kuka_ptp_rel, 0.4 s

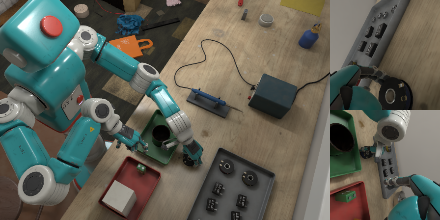R joints 97 32 -76 126 59 -102 59, 337 -52 1028, 11 -28 -95, 93 36 0, 63, tips 10 -8 81, 16 69 82, 4 70 83, -6 26 43, -14 26 39. L joints 67 13 -54 60 39 -64 20, 493 46 894, 0 0 -100, -96 29 0, 43, tips 10 -2 82, 16 -54 83, 4 -56 83, -7 -27 44, -14 -26 39. Torso joints 355. Camera 524 -242 1704, -21 44 -87, 88 47 3

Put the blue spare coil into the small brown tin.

L: PTP_REL {A1 0.94, A2 0.29, A3 0.41, A4 0.92, A5 0.47, A6 -1.58, A7 0.03}
L: GRIP(24.6)
L: SET_thumb({thumb_x 1.0, thumb_y -18.6, thumb_z -2.0})
L: SET_index({index_x -0.8, index_y 7.9, index_z -0.9})
L: SET_middle({middle_x 0.0, middle_y 9.7, middle_z -1.4})
L: SET_ring({ring_x 0.0, ring_y 0.1, ring_z -2.1})
L: SET_little({little_x 0.7, little_y 0.0, little_z -2.3})
